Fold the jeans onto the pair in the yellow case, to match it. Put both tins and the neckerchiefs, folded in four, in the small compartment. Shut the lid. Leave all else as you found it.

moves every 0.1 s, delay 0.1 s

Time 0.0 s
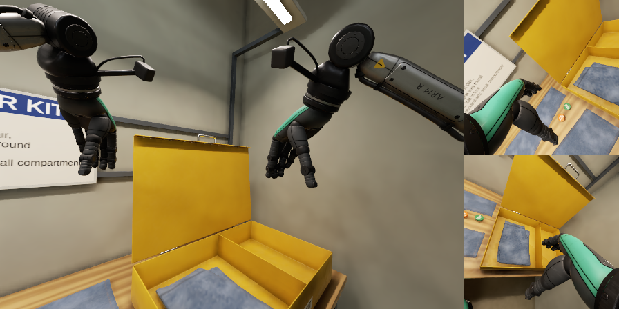C500 R529508332500600501466499594096t515488623i521606624m504606625r487607622l472604602e599513286 L435508334500600500534500406096t515512623i521394624m504394625r487393622l472396602e411508249 E480492

hold
E510509
E535533
E569566
E601597
E621616
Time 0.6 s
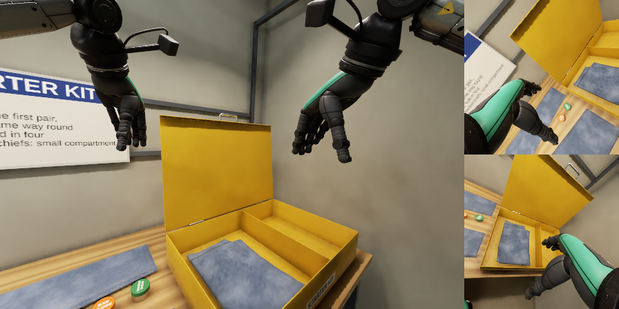C513 R552502322500600501488499599096t515488623i521606624m504606625r487607622l472604602e609508262 L461503345500600500512500401096t515512623i521394624m504394625r487393622l472396602e418503268 E493505

E624619
E610606
E580577
hold
hold
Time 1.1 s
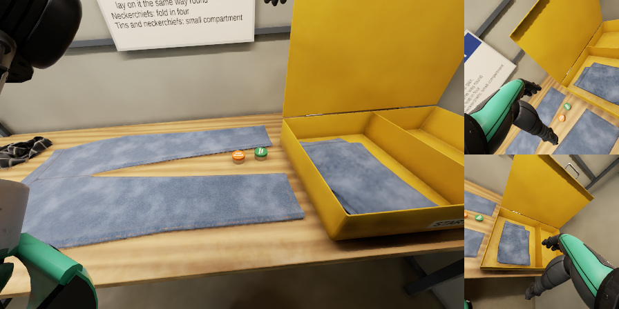C542 R594491286500600501540499592096t515488623i521606624m504606625r487607622l472604602e613497205 L526491352500600500460500408096t515512623i521394624m504394625r487393622l472396602e450492306 E524534

hold
hold
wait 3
E506493
E524471
E546443
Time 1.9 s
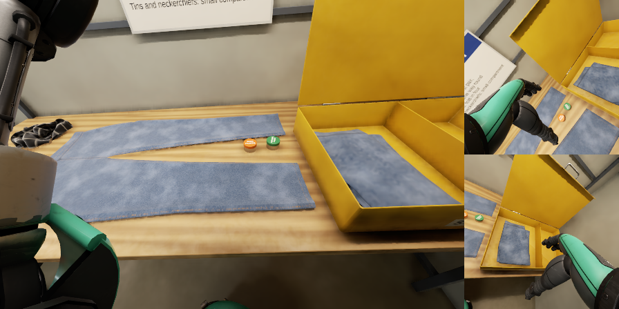C542 R596491283500600501543499590096t515488623i521606624m504606625r487607622l472604602e612497201 L531491351500600500457500410096t515512623i521394624m504394625r487393622l472396602e453492308 E526534

E562423
E560425
E542448
hold
hold
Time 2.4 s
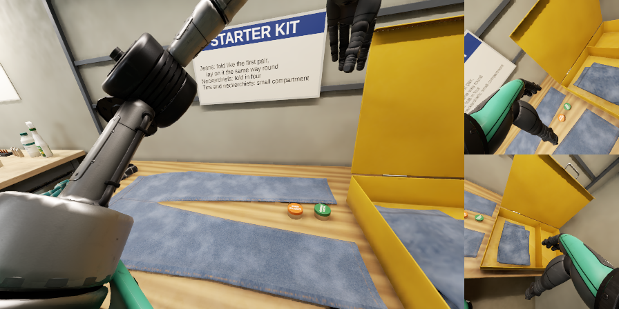C522 R606499254500600501565499576096t515488623i521606624m504606625r487607622l472604602e600505170 L561499337500600500435500424096t515512623i521394624m504394625r487393622l472396602e475500316 E541515

hold
hold
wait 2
E498502
E482517
E453543
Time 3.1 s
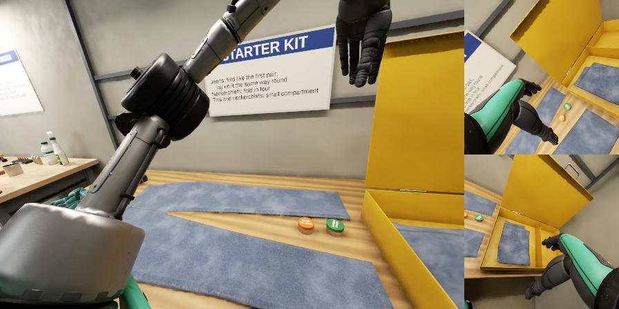C521 R606499254500600501565499576096t515488623i521606624m504606625r487607622l472604602e600505170 L561499337500600500435500424096t515512623i521394624m504394625r487393622l472396602e475500316 E541515

E418574
E391598
E380609
E386603
E410581
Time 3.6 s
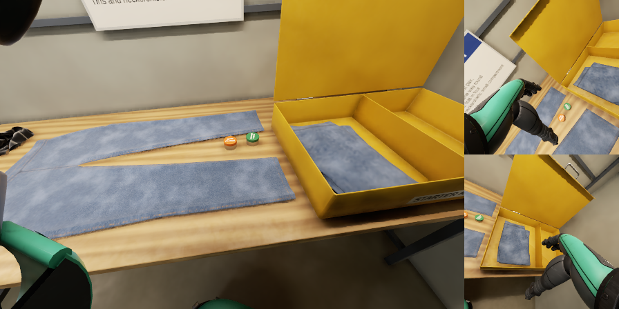C551 R579488307500600501519499598096t515488623i521606624m504606625r487607622l472604602e615494232 L499488356500600500481500402096t515512623i521394624m504394625r487393622l472396602e435489295 E511542

E445549
hold
hold
hold
hold
